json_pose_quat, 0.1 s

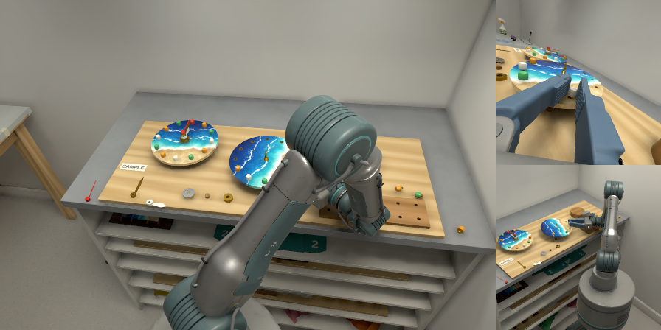R 501 -122 90, 64 77 -4, 77 -64 0, 14. Base. Camera -201 -171 789, 68 19 -71, 21 -98 -5
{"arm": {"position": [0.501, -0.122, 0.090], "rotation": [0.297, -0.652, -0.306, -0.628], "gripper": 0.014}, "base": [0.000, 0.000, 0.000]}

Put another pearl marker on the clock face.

{"arm": {"position": [0.501, -0.122, 0.087], "gripper": 0.010}}
